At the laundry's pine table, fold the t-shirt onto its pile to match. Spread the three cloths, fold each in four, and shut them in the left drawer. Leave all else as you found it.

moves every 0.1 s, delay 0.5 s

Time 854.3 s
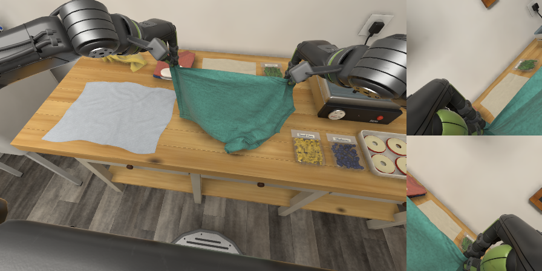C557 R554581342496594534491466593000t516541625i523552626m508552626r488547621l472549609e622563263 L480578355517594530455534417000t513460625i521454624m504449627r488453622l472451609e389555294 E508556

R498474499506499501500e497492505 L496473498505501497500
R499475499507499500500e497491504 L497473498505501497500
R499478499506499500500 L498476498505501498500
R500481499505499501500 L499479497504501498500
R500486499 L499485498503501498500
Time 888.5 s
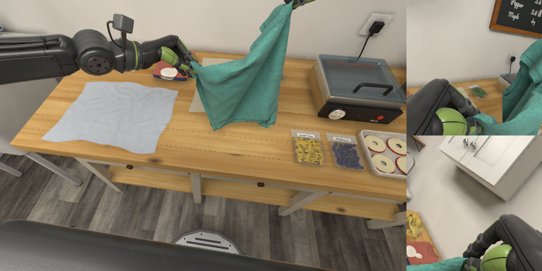C557 R542542350465582545450443565000t515541625i522552626m508552626r488547621l472549609e621553266 L494582349577563487470517406000t513455625i522450626m504450627r487453622l473451609e385545289 E508556

L500499498501500501500e506536504
R500501497500502500500 L497499498502500503500e506522504
R502501496499503500500 L497492498504500504500e505504505
R504504494498505499500 L495489498506501506500e504498505
R505503494498507498500 L492484499509501509500
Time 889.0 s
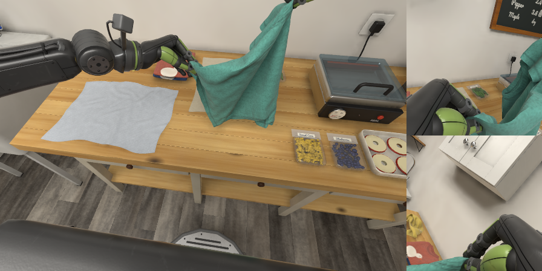C557 R542541350465582545450443565000t515541625i522552626m508552626r488547621l472549609e621553266 L495581349577563487470518406000t513455625i522450626m504450627r487453622l473451609e385552289 E508556

R505504493498508498500 L490481500511501511500
R506505492498509499500 L489480500511501512500
R506506492497509499500 L490480499512502512500
R505507492497509498500 L491480499512502512500
R505507492497509498500 L491480499511501512500
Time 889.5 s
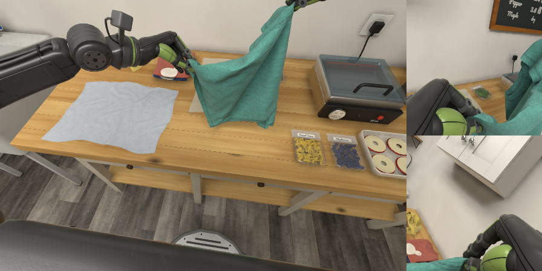C557 R543543349468583546453444568000t515541625i523552626m508552626r488547621l472549609e622552265 L493579349573568490468521407000t513455625i522450626m504450627r487453622l473451609e384561288 E508556

R504506491497508498500 L491480498511500512500
R504506491497508499500 L491479497511500512500
R504506491497508499500 L491479496511499512500
R503507490497508499500 L491479496512499512500
R503507491497507499500 L492481495511499512500
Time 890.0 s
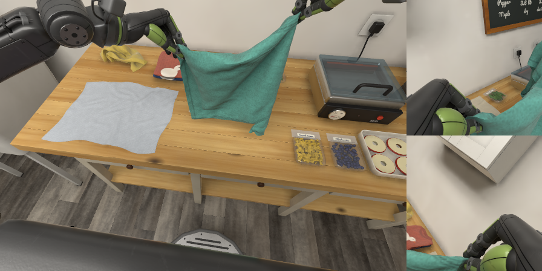C557 R546546346477586546463449577000t515541625i523552626m508552626r488547621l472549609e623551263 L487570350557582504460532414000t513455625i522450626m504450627r487453622l473451609e383555287 E508556

R502506491497506499500 L493483495509499511500
R502505493498505499500 L494487496507499508500
R501504494498504499500 L496490496506500506500
R501502496 L497494496504500504500
L499497498
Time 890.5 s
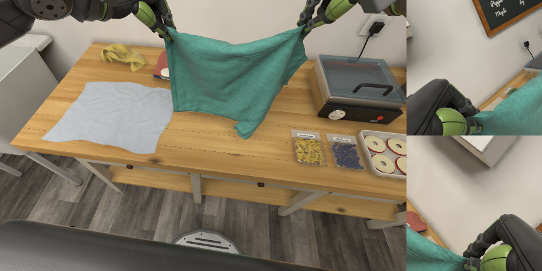C557 R549549342486589544474454585000t515541625i523552626m508552626r488547621l472549609e623550263 L481559350537590523453539421000t513455625i522450626m504450627r487453622l473451609e384549288 E508556

R500500498
hold
L500500498
hold
hold
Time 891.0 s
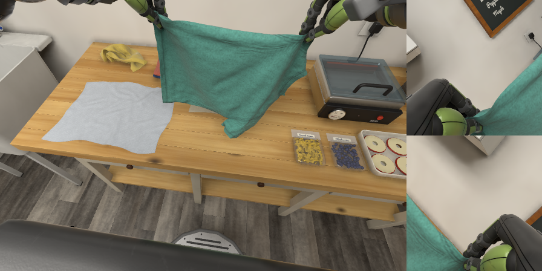C557 R550552339491591541480458588000t515541625i523552626m508552626r488547621l472549609e623549263 L478552349524591535448542425000t513455625i522449626m504450627r487453622l473451609e384545288 E508556

hold
hold
hold
R500499494499500500500 L499500494499500501500
R499499489497499499500 L498500488497501502500
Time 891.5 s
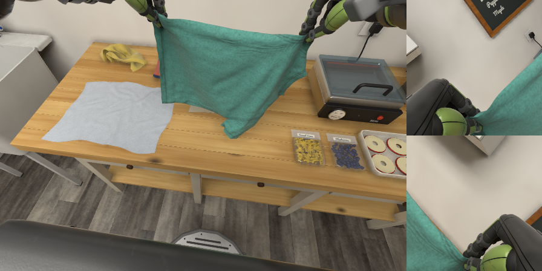C557 R550552339491591541480458588000t515541625i523552626m508552626r488547621l472549609e623549263 L478552350524591535448542425000t513455625i522449626m504450627r487453622l473451609e384545288 E508556

R499499482494498498500 L498499481495503504500e501494501
R499500478491497498500 L497500476493504506500
R499499476489497497500 L497501474492505507500
R499499478488496497500e498491503 L498502476491505507500
R498500484489496497500 L499503483491504507500
R499502490490497498500 L499506489492504506500
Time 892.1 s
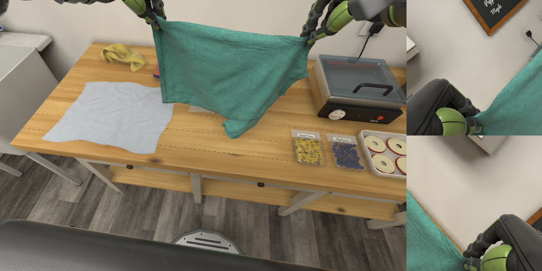C557 R550552336491592538479461590000t515541625i523552626m508552626r488547621l472549609e623549263 L477552347522592531447539425000t513455625i522449626m504450627r487453622l473451609e384545287 E508556

R498510494492498498500 L499513493494503505500
R499518495495500498500 L499521495496501503500
R499525496497500499500 L500527496497500502500
R499528497497500499500 L500529497497500502500
R499527498497501499500 L501527498498499502500
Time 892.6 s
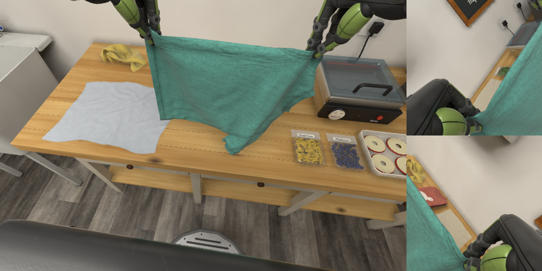C557 R550553325495598518471482594000t515541625i523553626m508552626r488547621l472549609e622543263 L475554335512598514437518425000t513454625i522449626m504449627r487453622l473451609e385540288 E508556

R500523500 L500525500498498502500
R501521502499502500500 L500523503498497501500
R501521504498502500500 L501521505499497501500e506504507
R502520507498503500500 L502521507499497501500
R502520510499503500500 L503520510499497501500
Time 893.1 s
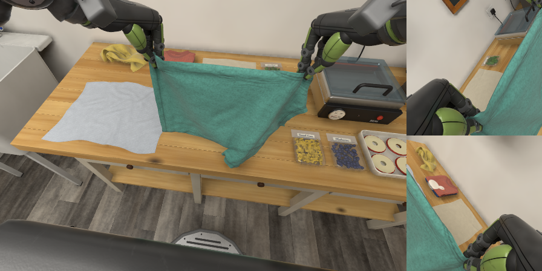C557 R549564324497599511470489595000t515541625i523553626m508552626r488547621l472549609e623547263 L475566334508599508435511425000t513454625i522449626m504449627r487453622l473451609e384544288 E508556

R502519512499502499500 L503521512499497501500
R503519514499502499500 L503521513499496501500
R503519515499503500500 L503520515499496501500
R503519515499503500500e494507509 L504519516499497501500
R504519516499502500500 L504519517499497500500
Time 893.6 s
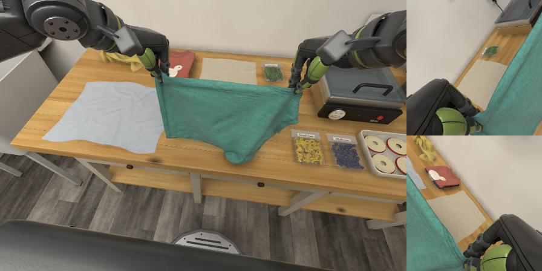C557 R550575327498600507474492596000t516541625i523553626m508552627r488547621l472549609e623552264 L475578337505600506439507421000t513454625i522449626m504449627r487453622l473451609e385547289 E508556

R504518518499502500500 L504519518499497500500
R504518518499503500500 L503519519500496501500
R504518519499503499500 L504519519500496501500
R504519519499503499500 L504519518499497501500
R504518518499502500500 L504518518499497501500
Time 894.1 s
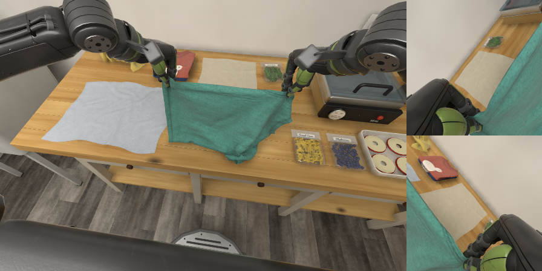C557 R552585335499600505479495598000t516541625i523553626m508552627r488547621l472549609e621556266 L477589345503600503444504417000t513454625i522449626m504449627r487453622l473451609e389550294 E508556

R504518517499502500500 L504518518499497501500
R504518517499503500500 L503518517499496501500
R504518516499503500500 L503518516e516506511
R503518515499503499500 L503518515500497500500
R503518515 L503518515500497500500
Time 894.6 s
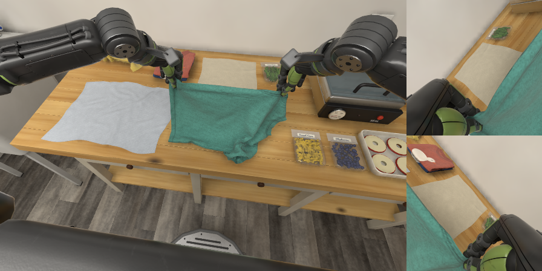C557 R554596347500600502483498599000t516541625i523553626m508552627r488547621l472549609e617561271 L480600357501600501450502414000t513454624i522449626m504449627r487453622l473451609e396556300 E508556

R503518515500502500500 L503519514500497500500
R504518514501503500500 L503518514500497500500
R503518514501503500500 L503517514
R503518515500503500500 L503517514501498500500
R503518515500503500500 L503518514501497500500
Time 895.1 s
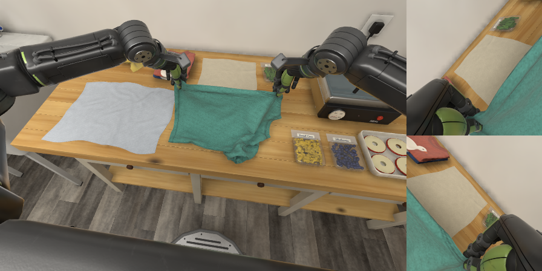C557 R556606355500600500488500599000t516541625i523553626m508552627r488547621l472549609e614564274 L481610366500600500454500411000t513453624i522449626m504449627r487453622l473451609e401559303 E508556

R504518515 L503517514500497500500
R503518515501502500500 L503517514500498500500
R503517515501503500500 L502517514501498500500
R503518515500503500500e482506513 L503517514501498500500
R503518515500503500500 L503516514500497500500e525508509
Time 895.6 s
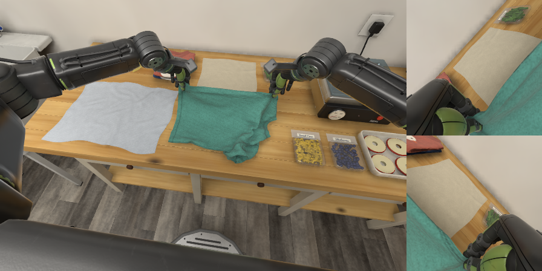C557 R558616364500600500493500600000t516541625i523553626m508552627r488547621l472549609e609569278 L483620374500600500458500409000t513453624i522449626m504449627r487453622l473451609e407563306 E508556

R504516515 L503516514500497500500e526507509
R503515513501502500500 L503514513
R503513511501502500500 L502512510500498500500
R502509507500502500500 L501508506
R501505504 L500505503
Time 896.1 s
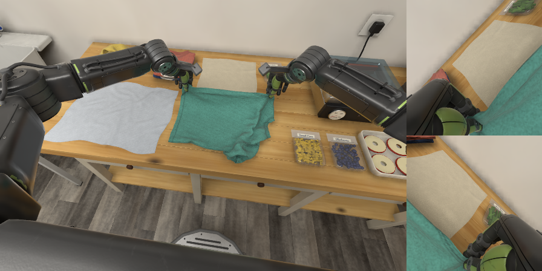C557 R560626373500600499497501600000t516541625i523553626m508552627r488547621l472549609e604572282 L485629383500600500461500408000t513453624i522449626m504449627r487453622l473451609e414568309 E508556

R500502500 L500502500
L500500498501499500500
hold
R500500498
hold
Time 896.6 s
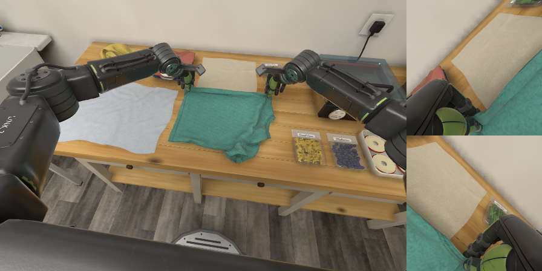C557 R562632380500600499501501600000t516541625i523553626m508552627r488547621l472549609e598574286 L486635389500600499464499407000t513453624i522449626m504449627r487453622l473451609e422570311 E508556

hold
R499497497501501500500
R499495495 L500499497501500499500
R499493493502501500500 L499498496502499499500
R499490492503501500500 L499497496503498499500
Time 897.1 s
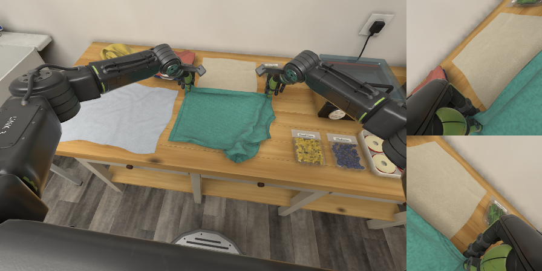C557 R562633381500600500501500600000t516541625i523553626m508552627r488547621l472549609e597575286 L486635390500600500465500406000t513453624i522449626m504449627r487453622l473451609e422571312 E508556

R499488490503502500500 L499496495504498499500
R499486490504502500500 L498496495505498499500
R498484489504502499500 L498495494505498499500
R498484489504502499500 L498494493506498498500
R498484489505502500500 L497494493507497498500
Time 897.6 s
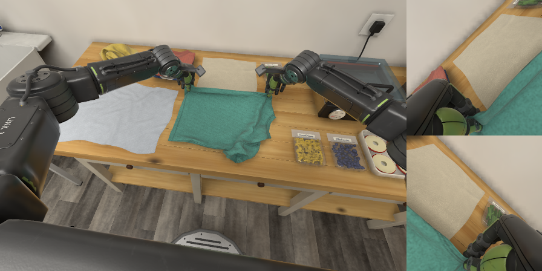C557 R561631380500600502502498600000t516541625i523553626m508552627r488547621l472549609e598575285 L486635389501600502466502406000t513453624i522449626m504449627r487453622l473451609e421571311 E508556

R497486488505503500500 L497495492508497498500
R498492488504503500500e501499499 L498497492508498498500
R498499489504502500500e500502499 L498500492507498498500
R499506490505501499500e500506498 L498504493506498498500
R498513489504501499500 L498507492506499498500
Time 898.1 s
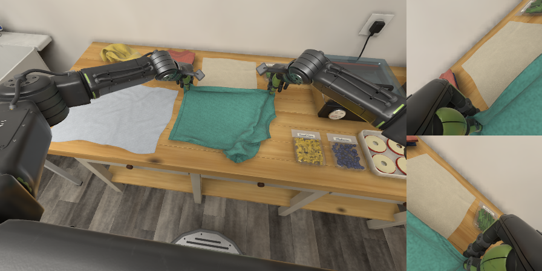C557 R561623375501600510506490599000t516541625i523553626m508552627r488547621l472549609e604573282 L485632388504599512470512406000t513453624i522449626m504449627r487453622l473451609e416571309 E508556

R498516489504501500500 L498508492507499498500
R499518490505501500500 L497509493507499498500
R499519490505501499500 L498510493506499499500e503511497
R499518490504502499500 L499509493506498499500
R498517490504501500500 L498509494506498499500
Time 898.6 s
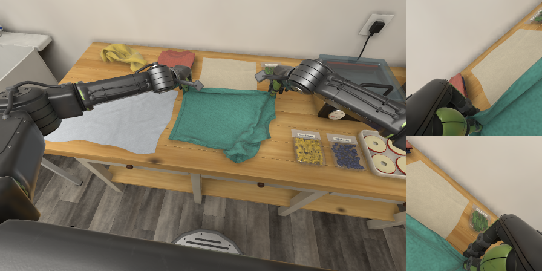C557 R560621371502598518509482598000t516541625i523553626m508552627r488547621l472549609e608574278 L485632386507597525474526407000t513453624i522449626m504449627r487453622l473451609e411575306 E508556

R499516490504501500500 L498509494505498499500
R499515490504501499500 L498509494504499499500
R498515490504501499500 L499508494505499499500
R498513491503501500500 L499508495504498499500
R499511492503500500500 L499507495503498499500
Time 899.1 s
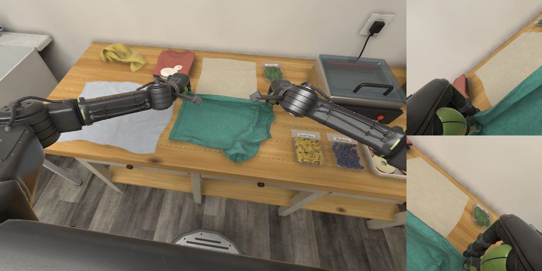C557 R559631366503597526511474596000t516541625i523553626m508552627r488547621l472549609e609580274 L484636383509593536477537410000t513453624i522449626m504449627r487453622l473451609e409582302 E508556

R500508494 L499505497503499499500
R500507495502501499500 L499504497
R499503497
R499501497500500500500 L500500499501500500500
L500500499
